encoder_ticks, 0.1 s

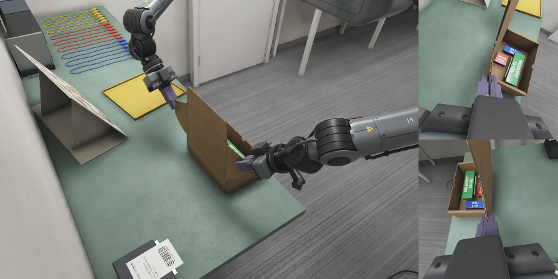R joints 69 36 -90 65 -59 33 20, 536 -141 995, -15 69 -70, 98 19 -3, 2. L joints 59 57 -85 95 -36 13 50, 503 185 995, 19 -68 -71, -96 -29 3, 6. Torso joints 572. Base. Camera 891 580 1622, -41 -59 -70, -84 54 3
2832,2454,1029,2791,1381,2424,2280,2,2719,2702,1079,3131,1635,2194,2612,6,572,0,0,2048

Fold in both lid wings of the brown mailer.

2792,2503,1070,2875,1423,2363,2321,1,2688,2728,1084,3180,1685,2141,2617,0,572,0,0,2048
